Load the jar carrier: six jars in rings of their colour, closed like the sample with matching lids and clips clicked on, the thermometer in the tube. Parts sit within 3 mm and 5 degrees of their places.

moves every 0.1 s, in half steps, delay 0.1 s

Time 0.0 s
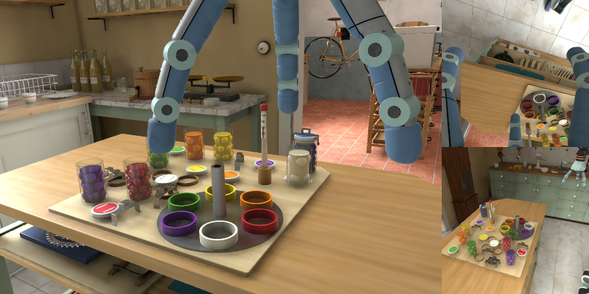C517 R508518314500600500428500569142t500418647i571541647m429541647e433440274

hold
R500492500
R501476502e500478500
R503462501502500499500e502456499
R504462505e502448499
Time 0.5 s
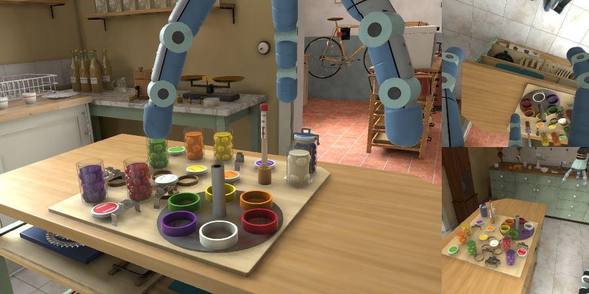C517 R507513314500600500428500569142t500418647i571541647m429541647e432439274

R503482503498500501500e503464501
R497496497e503484501
hold
R496500495500500500500
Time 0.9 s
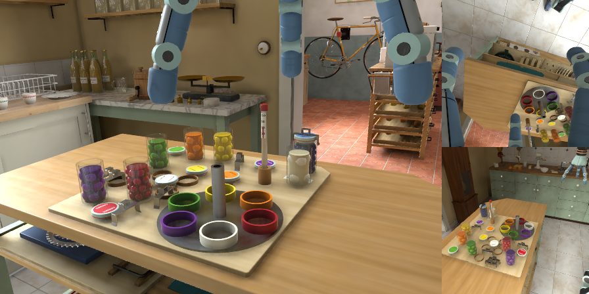C517 R508510315500600500428500569142t500418647i571541647m429541647e433430274

R499496498
hold
hold
B502502501
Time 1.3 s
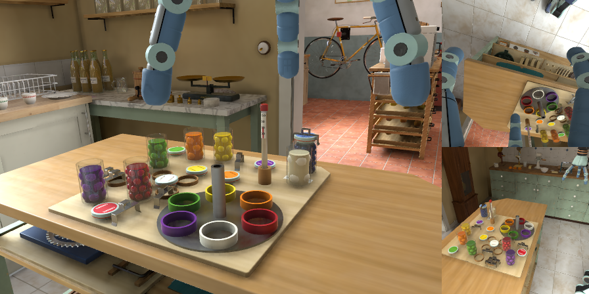C517 R508510314500600500428500569142t500418647i571541647m429541647e433431274

B507506503
B512512506
B516517509
B521521511
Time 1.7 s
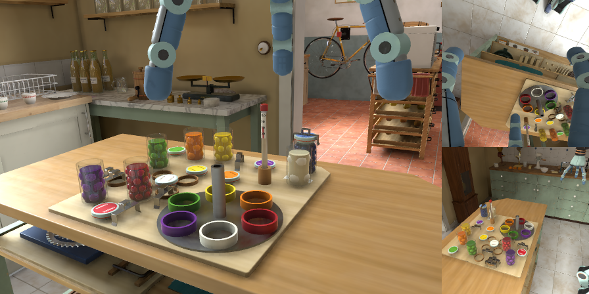C517 R507510320500600500427500568142t500418647i571541647m429541647e433431278

B525525513
B528528516
B530531517
B533534518
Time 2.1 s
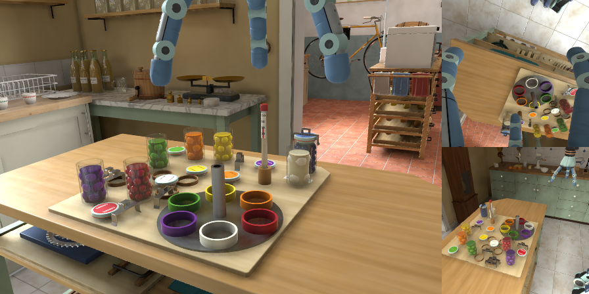C517 R504510340500600500424500565142t500418647i571541647m429541647e432431294

B535535519
B536536519
B537537520
B536537519
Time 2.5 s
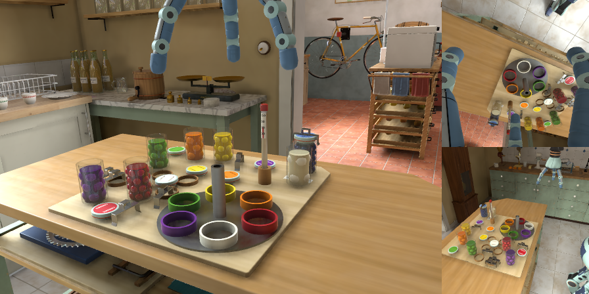C517 R498510368500600500420500561142t500418647i571541647m429541647e429431316

B535537519
B533534518
B531532518
B528528515
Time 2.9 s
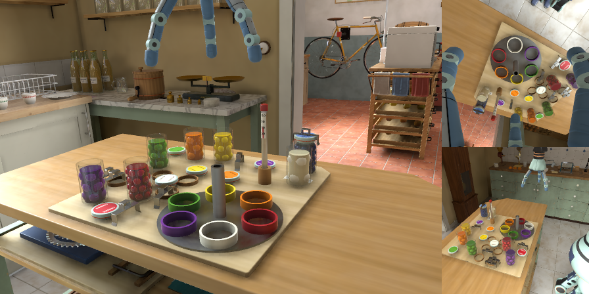C517 R491510394500600500417500556142t500418647i571541647m429541647e425431339

B525525514
B521521512
B517518509
B513513506
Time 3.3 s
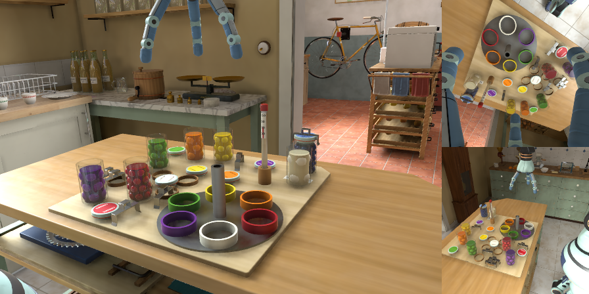C517 R485510412500600500415500552142t500418647i571541647m429541647e421431355

B508508504
hold
hold
hold
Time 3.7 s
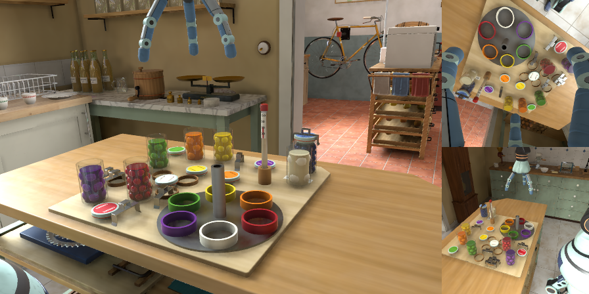C517 R484510417500600500414500552142t500418647i571541647m429541647e420431361

hold
hold
R486518512500502500500t500505500i495497500m505497500
R471538523500504500500t500512500i490494500m510494500
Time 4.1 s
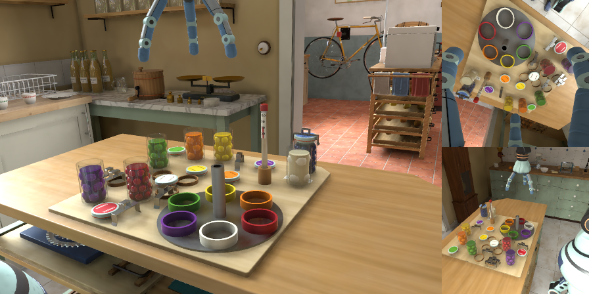C517 R483510417500600500414500552142t500418647i571541647m429541647e420431361

R457556535500506500500i490494500m510494500
R448570542500506500500t500510499i491495499m509495499
R442578547500508500500t500507500i491495500m509495500
R439582550502508500500t500506500i490495500m510495500
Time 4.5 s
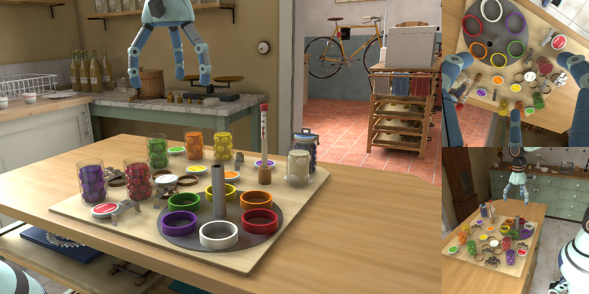C517 R473524425500600499417501555119t500432647i558534647m442534647e420431363

R437584552502508502500t500505500i490494500m510494500
R437586552502508502500t500506500i490494500m510494500
R439586550502508500500t500507500i491495500m509494500
R440584547500508500500t500508500i496498500m504498500
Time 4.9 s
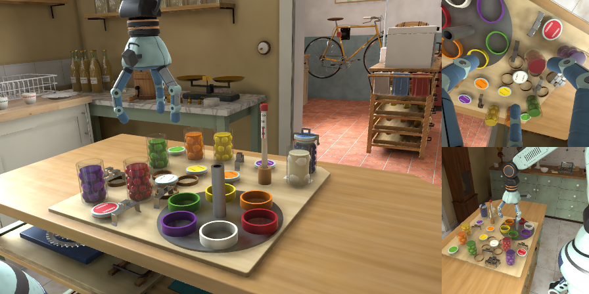C517 R460542436500600500420501561097t500439647i547527647m453527647e422434372

R448578542500508502500t500508500i496498500m504498500
R459568535502506502500t500509500
R471552523502504500500t500499500i496497500m504497500
R480540515t500503500i490494499m510494499
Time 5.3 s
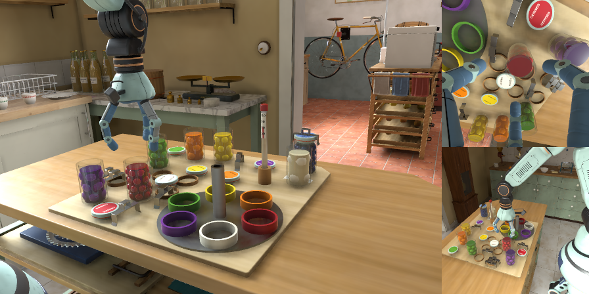C517 R448560445500600499424501565083t500449647i542524647m458524647e424439386

R491520507i498498500m503499500
R498506500t500510499i492496499m508496499
Rt500502500i505503500m495503500
hold
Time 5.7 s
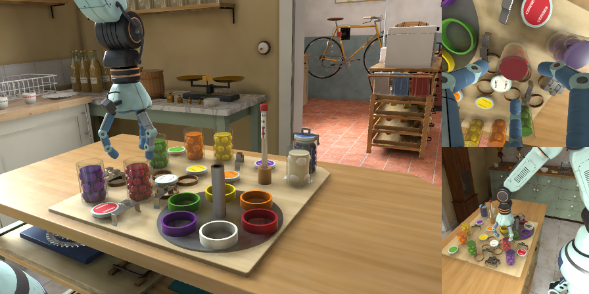C517 R447563446500600500424501565070t500453646i536521646m464521646e424440388

hold
Rt500499500
R502506500t500505500i496497500m504497500
R504520499500502502500i496498500m504497500
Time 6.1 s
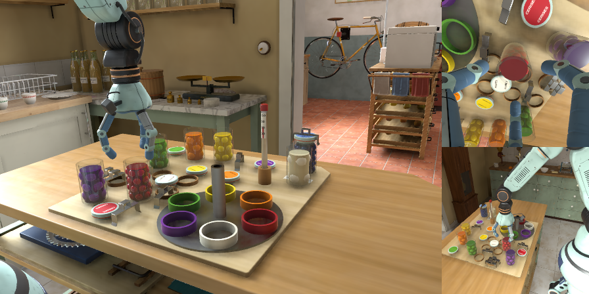C517 R447563446500600500424500565080t500452647i541524646m459524646e424440388

R504528497t500505500i496498500
R502528498t500505500i496498500m504498500
R500522500t500505500i496498500m504498500
R500518500t500505500i496498500m504498500
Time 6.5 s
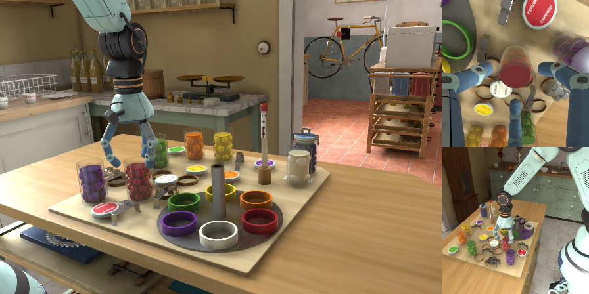C517 R448568445499600500425500566068t500458647i537521646m463521646e426442391

R500512500t500505500i496498500m504498500
R502506500t500505500i496497500m504498500
R500504500t500505500i496497500m504498500
R500502500t500505500i496497500m504498500
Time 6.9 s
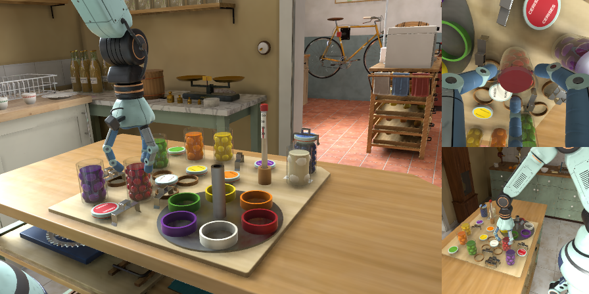C517 R448571446499600500425500566058t500464647i533519647m468518647e427443392

Rt500500499i501500500m504498500
Ri501500500m504498500
Rt500499500m504498500
Rt500501500i498499500m501499500
Rt500507499i491495498m506496498
Rt500512497i485492496m513493495
Rt500514496i482490494m517490493
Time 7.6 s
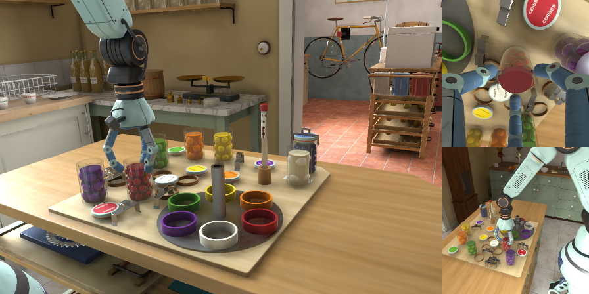C517 R448571446500600500425500566053t500465647i532518647m472516647e427443393

hold
hold
Ri484490494
Rm516491494
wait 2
R500474500
R501448496
R508436474
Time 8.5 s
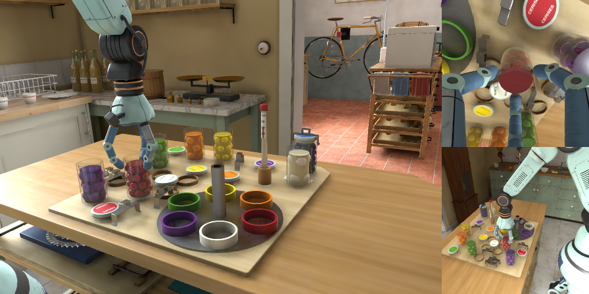C517 R448567446500600500425500566051t500466646i531518646m473515646e426442391

R516434447
R524452417500500500500
R531474398
R534488392
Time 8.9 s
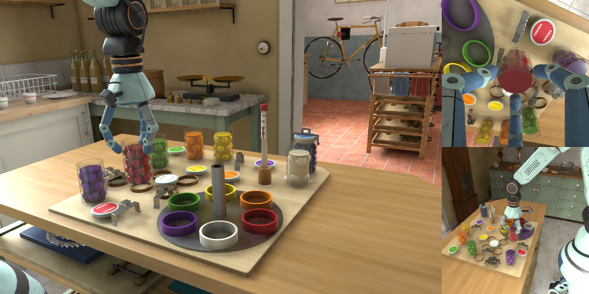C517 R452556431500600501425499566051t500466646i531518646m473515646e423435377

R540492393
R553494399
R569496411
R589496434498500498500
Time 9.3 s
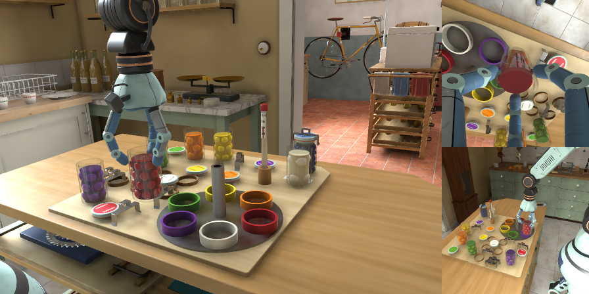C517 R462555409499600501425499566051t500466646i531518646m473515646e420431364

R605496460
R613496487
R614498507
R616504519
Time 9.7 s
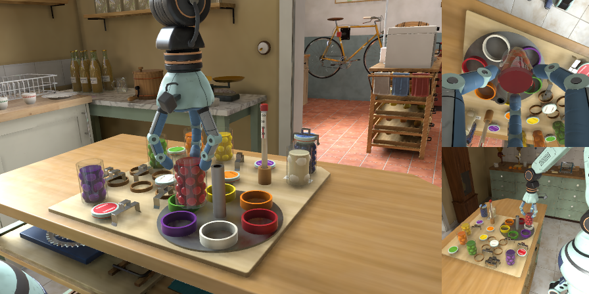C517 R485554402499600501425499566051t500465646i531518646m473515646e429433366

R613510525
R601522523
R580532518
R550538513
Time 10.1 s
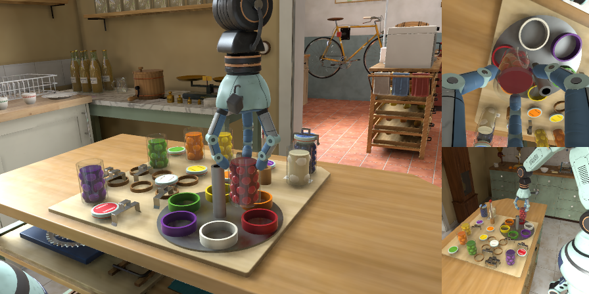C517 R508557406499600500425499566051t500465646i531518646m473515646e446441373

R525534506
R509520503
R500506500500500498500
hold
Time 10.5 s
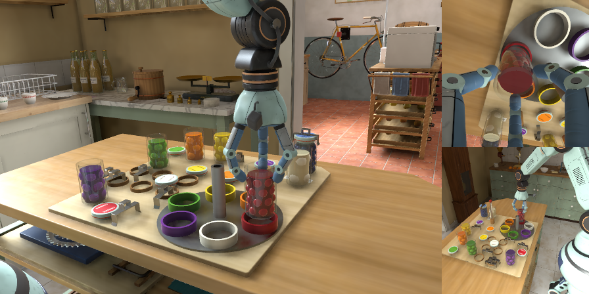C517 R513563408500600500425500566051t500465646i531518646m473515646e453447376

R500498500
hold
R498500500
R496502501
R496506501
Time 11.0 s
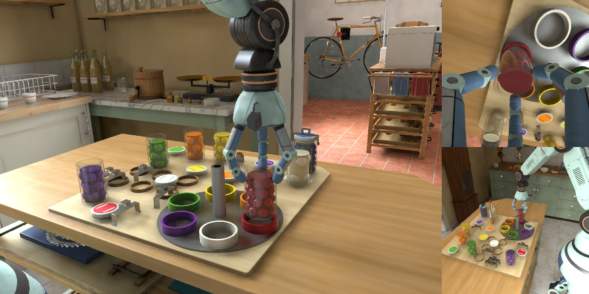C517 R513564408500600500425500566051t500465646i531518646m473515646e453447376

R498508500
R500508502
R500508502
R500508500
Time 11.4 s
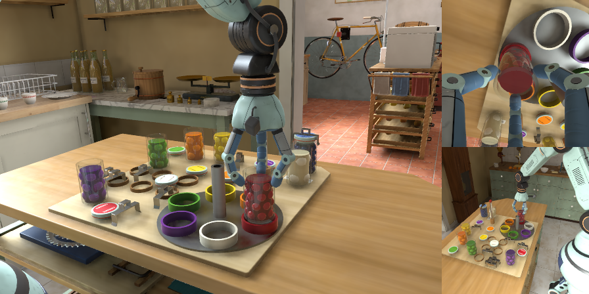C517 R512566408500600500425500566051t500466646i531518646m473515646e454447377

R500508498
R500508498
R500508500
R500508500
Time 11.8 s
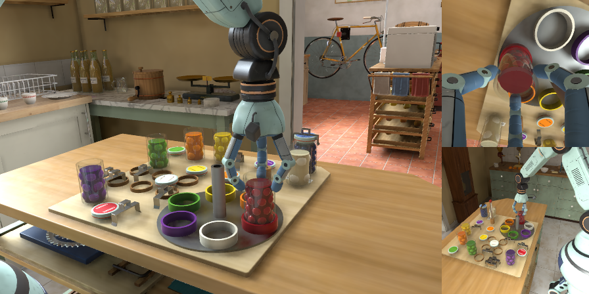C517 R512568408500600500424500566051t500466646i531518646m473515646e455448377

R500508500
R498508500
R498506500
R500504500
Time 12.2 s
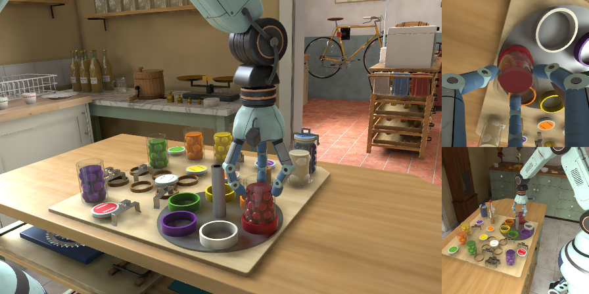C517 R512570408500600500424500566051t500465646i531518646m473515646e456449378

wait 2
Rt500510497i488493496m512494496
Rt500503499i496497499m504498499
R498502498t500499500i501500500m499501500
R498500500t500497500i503501500m497502500
Rt500495500i504503500m496503500
R500494500t500486500i512507500m485509500
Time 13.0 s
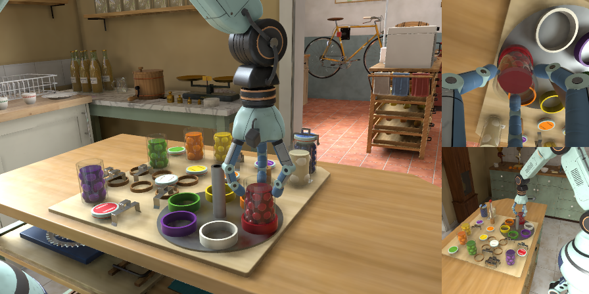C517 R512570408500600500425500566055t500463646i532519646m471516646e456449378

R500478500t500488500i509506500m487507500
R502458500t500492500i507504500m490506500
R513438506500496500500t500499500i502501500
R529428518500490500500m499501500
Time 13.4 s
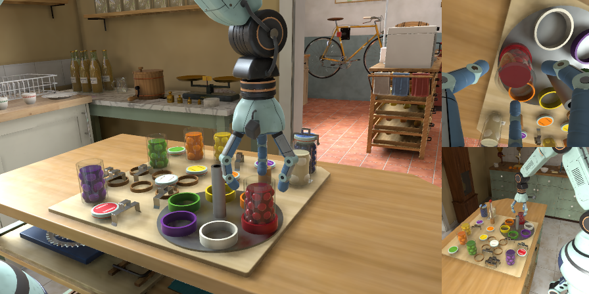C517 R512565408500600500425500566080t500451646i541524646m459523646e454447377

R558450534500480500500
R584480550500470500500
R592502559500466500500
R587508568500466500500
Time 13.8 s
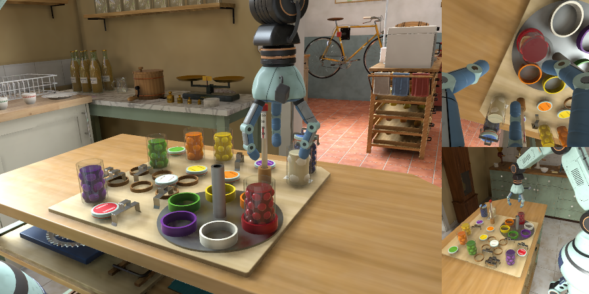C517 R524554415500600500416500554081t500452647i542524646m458524646e458451379

R571510582500464500500
R553512597500462498500
R530512607502464498500
R511512610502466500500
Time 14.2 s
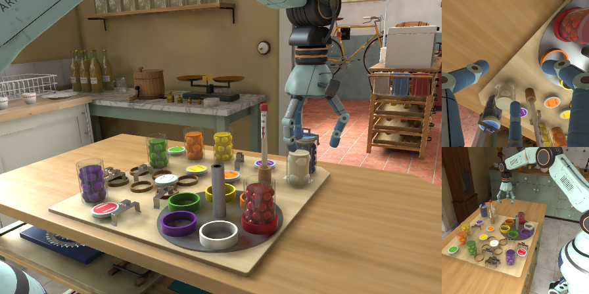C517 R540556432499600499404500529081t500452647i542524646m458524646e470468389

R503514599502472500500
R499518585502476498500
R499520561502482498500
R499520536502490500500
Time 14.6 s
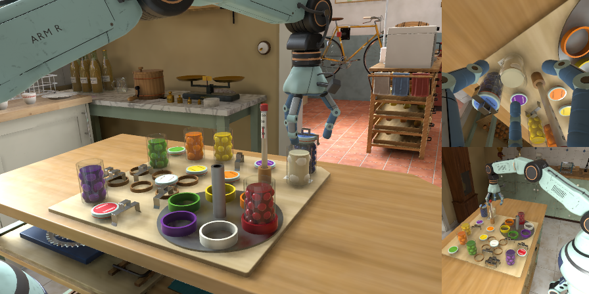C517 R542559454500600499400500507081t500452647i542524646m458524646e474486401

R500514516502496500500
hold
hold
hold
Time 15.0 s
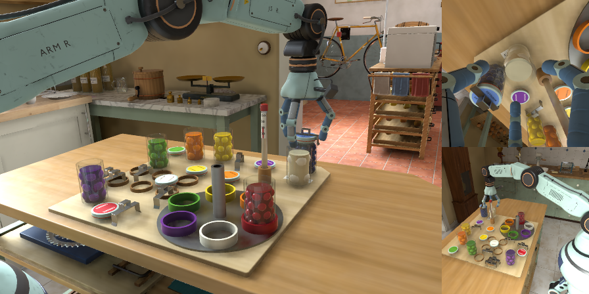C517 R542562459500600500400500502081t500452647i542524646m458524646e475493404

hold
hold
R502500500
hold
hold
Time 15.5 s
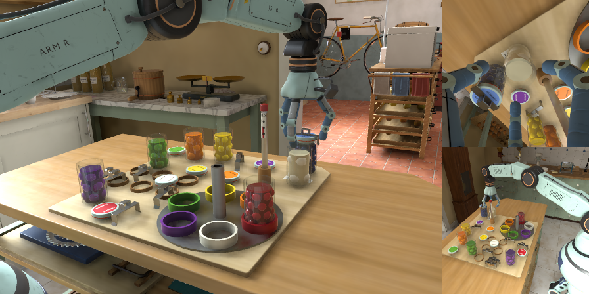C517 R542562459500600500400500502081t500452647i542524646m458524646e475493404

hold
R496514499t500505500i496497500m504497500
R492526499
R492530501t500505500i496497500m504498500
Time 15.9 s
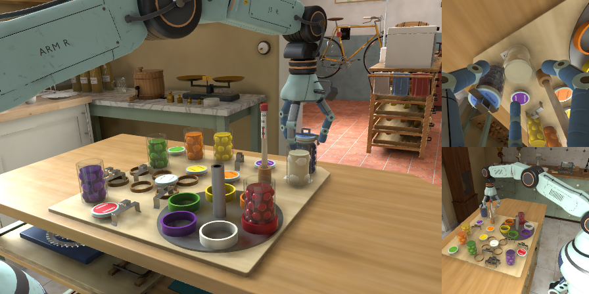C517 R541564459500600500400500502077t500454647i541523646m459523646e475492404

R494528501t500505500i496498500m504498500
R498522498t500505500i496498500m504498500
R500516500t500505500i496498500m504498500
R500510500t500505500i496498500m504498500
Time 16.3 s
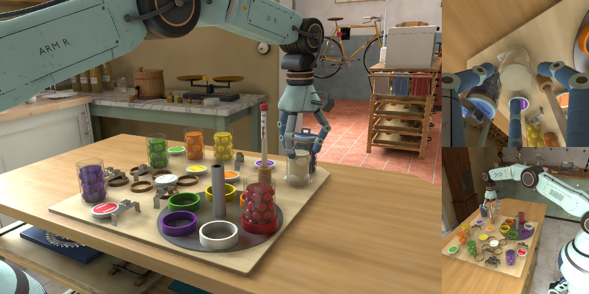C517 R540570459500600500400500502065t500461647i536520647m464520646e475492404

R500506500t500505500i496498500m504498500
Rt500505500i496498500m504498500
Rt500500499i496498500m504498500
Rt500499500i499499500m504498500
